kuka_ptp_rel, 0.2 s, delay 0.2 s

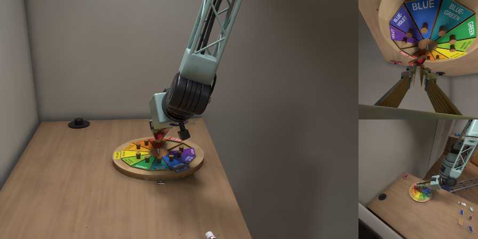R joints -48 48 113 96 -57 -25, 735 358 95, 68 -49 -55, 56 82 -4, 13. Torso joints 143. Base. Camera -56 1311 577, 56 -75 -35, -80 -60 0

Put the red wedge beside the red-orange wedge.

PTP_REL {A1 0.68, A2 1.65, A3 -4.09, A4 7.27, A5 -3.96, A6 -1.41}
GRIP(0.0)
